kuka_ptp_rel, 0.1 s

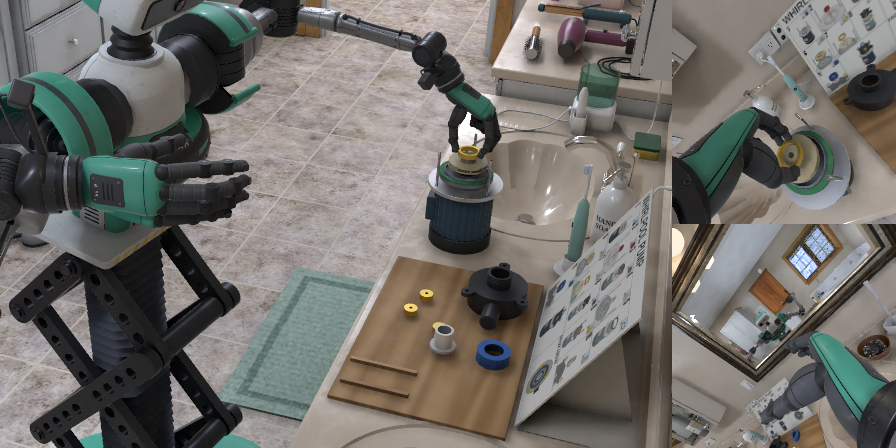R joints 20 51 40 117 -80 67 -111, 426 -334 585, 31 95 -4, 95 -31 6, 96, tips 15 -12 123, 21 106 124, 4 106 125, -13 107 122, -28 104 102. L joints 97 107 -97 103 81 -47 12, 408 571 216, 2 1 -100, -98 -22 -2, 38, tips 15 -14 125, 24 -67 126, 6 -68 126, -10 -43 56, -22 -42 51. Torso joints 284. Base. Camera 1015 -1106 1077, -41 75 -51, 87 50 4

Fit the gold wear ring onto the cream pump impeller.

L: PTP_REL {A1 -0.27, A2 -0.08, A3 -0.36, A4 0.00, A5 -0.22, A6 0.60, A7 0.24}
L: GRIP(23.1)
